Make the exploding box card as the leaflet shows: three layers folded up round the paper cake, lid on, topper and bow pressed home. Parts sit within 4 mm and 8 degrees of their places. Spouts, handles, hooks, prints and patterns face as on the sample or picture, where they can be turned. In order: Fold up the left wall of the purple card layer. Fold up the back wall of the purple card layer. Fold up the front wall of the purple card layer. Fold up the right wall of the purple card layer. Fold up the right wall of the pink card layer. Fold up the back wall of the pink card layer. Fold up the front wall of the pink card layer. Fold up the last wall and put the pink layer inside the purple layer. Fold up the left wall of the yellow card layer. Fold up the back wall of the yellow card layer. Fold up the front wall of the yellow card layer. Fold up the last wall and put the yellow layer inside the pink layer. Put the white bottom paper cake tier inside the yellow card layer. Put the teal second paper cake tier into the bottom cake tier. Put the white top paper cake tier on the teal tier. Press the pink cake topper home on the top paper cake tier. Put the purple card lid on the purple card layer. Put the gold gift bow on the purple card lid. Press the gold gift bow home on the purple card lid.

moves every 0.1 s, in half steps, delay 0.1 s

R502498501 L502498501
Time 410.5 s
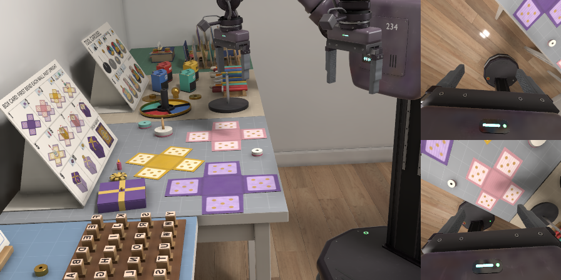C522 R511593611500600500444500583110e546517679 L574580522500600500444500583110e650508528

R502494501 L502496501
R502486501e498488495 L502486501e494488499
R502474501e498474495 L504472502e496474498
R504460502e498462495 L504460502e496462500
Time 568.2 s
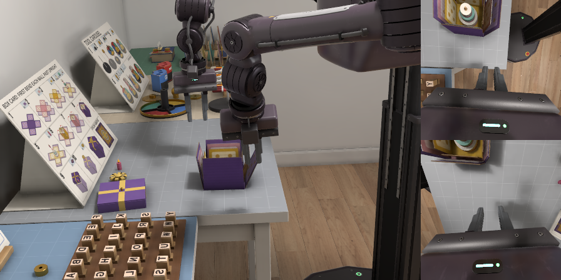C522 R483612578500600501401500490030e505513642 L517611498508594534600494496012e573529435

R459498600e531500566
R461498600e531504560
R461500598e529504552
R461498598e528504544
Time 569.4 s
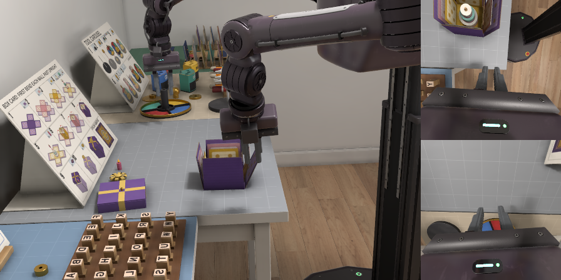C522 R455614643501600500401501490030e521518667 L517610498508594534600494496012e573529435

R481564547e486546495
R493564524
R500546504
R502522496
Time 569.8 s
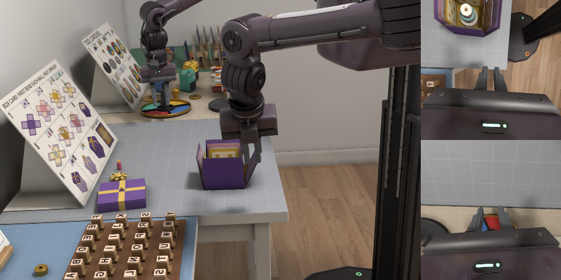C522 R453627650501600501401501490030e518526666 L517611498508594534600493496012e573528435

hold
hold
hold
hold
hold
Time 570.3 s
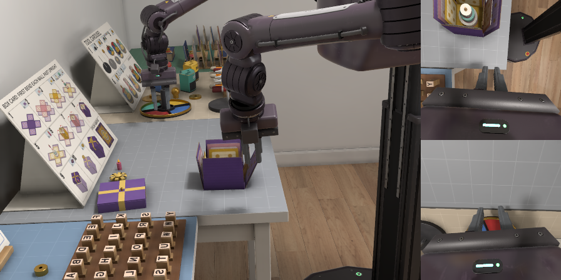C522 R453628650500600501401500490030e518526666 L517610498508594534600494496012e573528435

hold
R504496496
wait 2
R502498500
hold
B500500503
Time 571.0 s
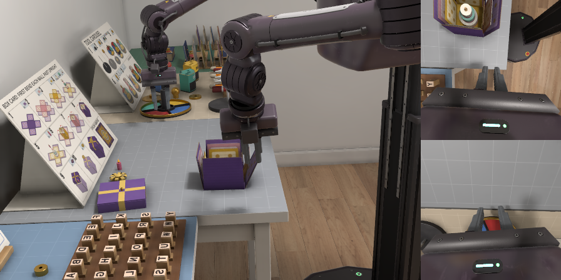C522 R453628649500600501401500490030e518526666 L517610498508594534600494496012e573528435

B500500513
B500500528
B500501542
B501501553
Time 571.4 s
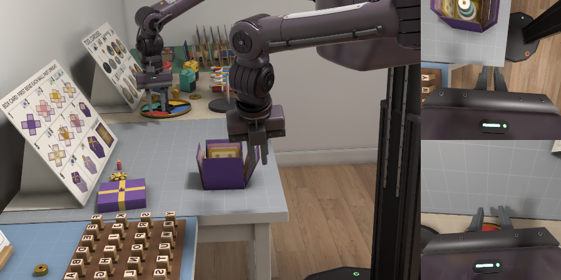C522 R447628638500600500402500482030e511526659 L523610492505594535600493503012e583528433

B501501562
B501501569
B500502571
B500501571
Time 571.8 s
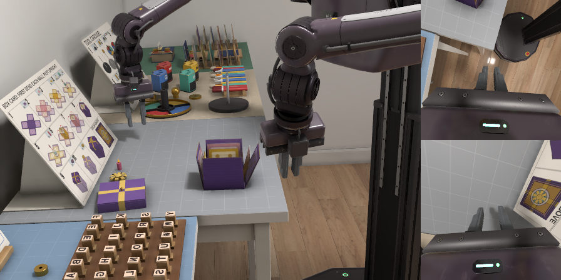C522 R435628603500600501407500462030e493526637 L539611476498594535597493523012e610528431

B500501568
B501501562
B501501552
B500501541
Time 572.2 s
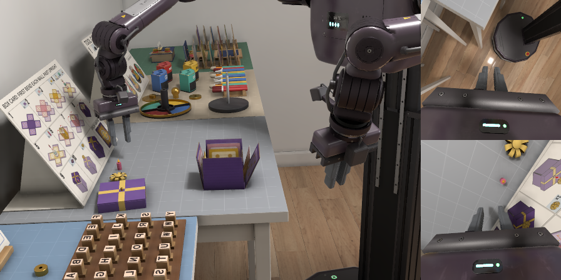C522 R431627570500600501416500446030e481526615 L557610465491594534591494541012e635528434

B500501528
B500500514
hold
hold
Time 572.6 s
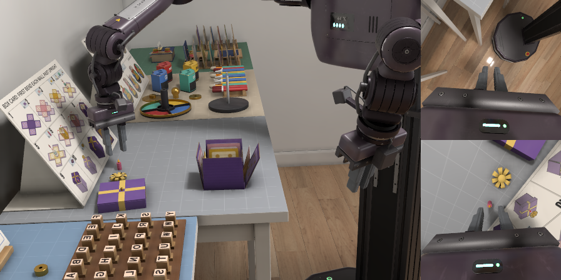C522 R431627560500600501419500441030e479526608 L563610462489594534588494546012e642528436

hold
hold
hold
R506510502
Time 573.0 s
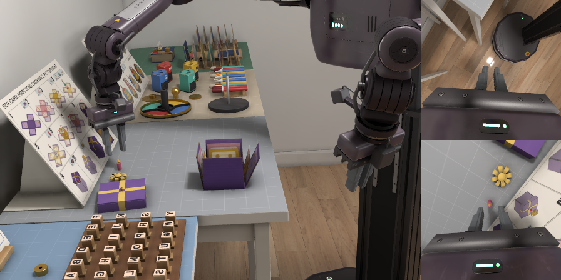C522 R430628561500600501419500441030e479526608 L562610462489594533588494546012e642528436

R508526503
R506538502
R504544501
R503536499
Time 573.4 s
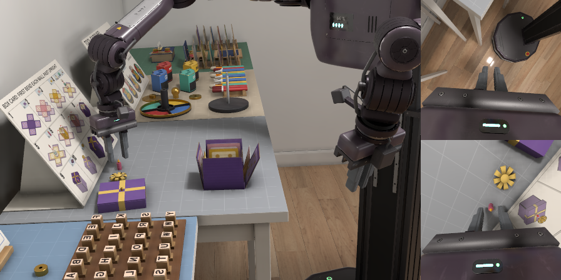C522 R431636561500600501419500441030e478530606 L562610462489594533588494546012e642528436

R502520501
R502508501
hold
hold
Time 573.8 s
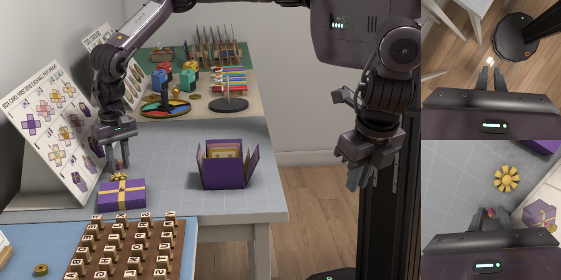C522 R431639561500600501419500441030e478531605 L562610462489594533588494546012e642528436

R503498499500500500470
hold
hold
R503496502
hold
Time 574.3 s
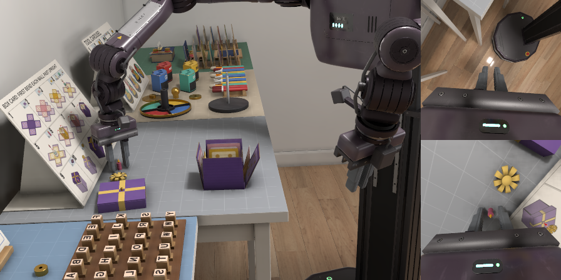C522 R431639561500600501419500441020e478531605 L562610462489594533588494546012e642528436

hold
hold
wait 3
R503488499
R503472499
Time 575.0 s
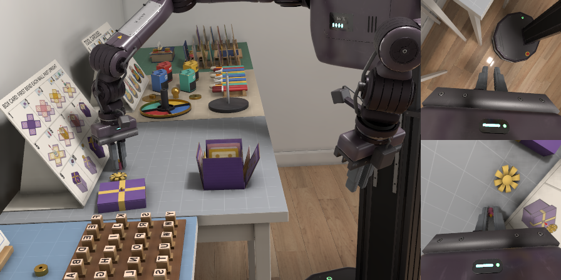C522 R431639561500600501419501441010e478531606 L562610462489594533588494546012e642528436

R502448501
R504426501
R512410496
R525408490e506466516
